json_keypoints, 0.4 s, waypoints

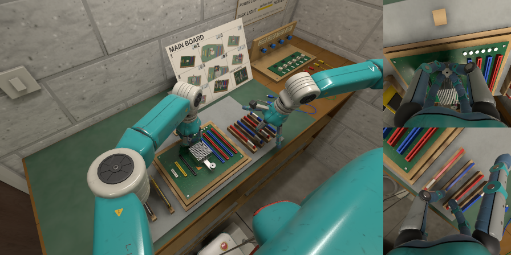R 369 -286 959, 24 14 -96, 6 -99 -13, 13, tips 0 -14 123, 95 0 110, 0 13 123, -90 0 114. L 493 -54 938, -1 0 -100, 61 -79 0, 13, tips 0 14 122, 13 0 123, 0 -13 122, -13 0 123. Base. Camera 158 162 1521, 51 -35 -79, -58 -81 -2
{"right": {"points": [340.3, -302.8, 1074.5, 368.0, -269.2, 961.5, 369.9, -301.8, 957.1], "thumb": [0.0, -13.6, 123.3], "index": [94.7, 0.0, 109.9], "middle": [0.0, 12.8, 122.8], "ring": [-90.1, 0.0, 113.7]}, "left": {"points": [494.2, -54.2, 1058.2, 503.3, -67.2, 938.2, 483.2, -41.1, 938.3], "thumb": [0.0, 13.6, 122.0], "index": [13.1, 0.0, 122.6], "middle": [0.0, -12.8, 122.1], "ring": [-13.3, 0.0, 122.5]}, "base": [0.0, 0.0, 0.000]}

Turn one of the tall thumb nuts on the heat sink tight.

{"right": {"points": [340.1, -302.8, 1074.6, 367.8, -269.2, 961.5, 369.7, -301.8, 957.1], "thumb": [0.0, -13.2, 122.9], "index": [96.9, 0.0, 107.7], "middle": [0.0, 13.1, 122.9], "ring": [-94.5, 0.0, 109.8]}, "left": {"points": [494.3, -54.3, 1058.8, 498.3, -62.7, 938.8, 488.0, -45.6, 938.9], "thumb": [0.0, 1.7, 115.5], "index": [-6.7, 0.0, 110.7], "middle": [0.0, 5.8, 110.5], "ring": [6.6, 0.0, 110.6]}, "base": [0.2, 0.0, 0.000]}
